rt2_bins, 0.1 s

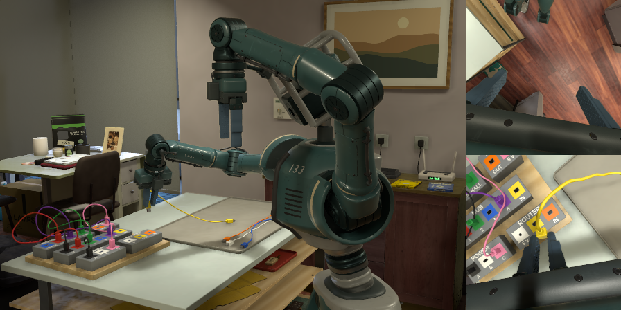R 441 -490 172, 13 -35 -93, -93 -37 1, 14. L 305 178 471, 0 0 -100, 0 100 0, 110. Base. Camera 533 1310 633, -20 -96 -17, -98 20 -1

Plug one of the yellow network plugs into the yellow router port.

0 132 128 121 120 125 139 255 128 128 128 128 128 128 0 128 128 128
